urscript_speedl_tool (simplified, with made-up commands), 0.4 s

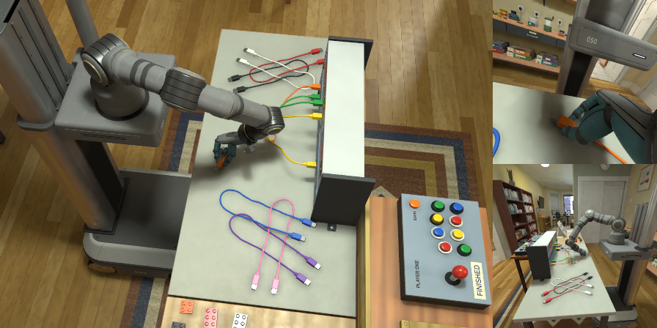R -69 1250 767, -23 89 -39, -86 0 51, 4, tips 13 26 104, 14 49 105, 5 37 60. Base. Camera 1262, 0 86 52, 100 0 0

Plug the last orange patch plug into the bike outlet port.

speedl(in_tool([0.031, -0.001, -0.060, 0.00, 0.00, 0.00]), a=5)
rq_move(255)
set_thumb([-0.003, -0.007, 0.002])
set_index([-0.003, 0.009, 0.004])
set_middle([0.000, 0.001, -0.010])
set_base([0.000, 0.000, 0.000])
